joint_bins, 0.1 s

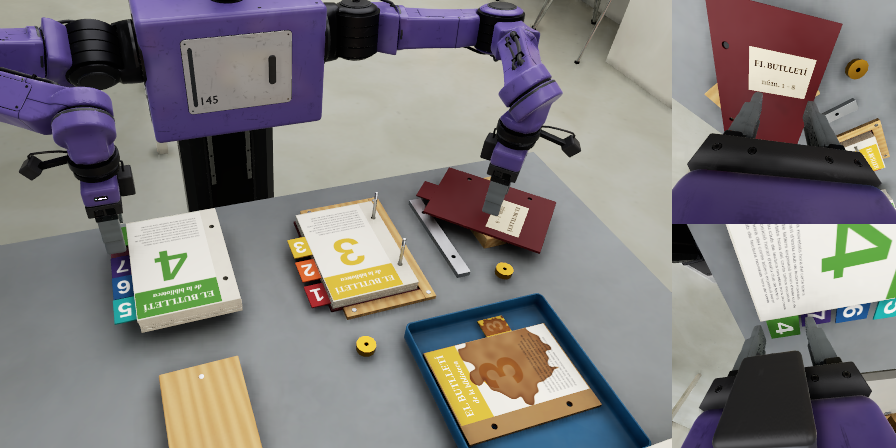R joints 146 75 41 137 -45 -103 -2, 353 -260 69, 0 0 -100, 100 -1 0, 58. L joints 97 80 91 110 -45 -120 -65, 451 388 75, 0 0 -100, 70 -71 0, 58. Torso joints 616. Base. Camera 1090 -183 726, -68 28 -68, 33 94 6

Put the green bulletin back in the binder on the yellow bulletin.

128 128 128 128 128 128 128 158 128 128 128 128 128 128 128 158 128 128 128 128
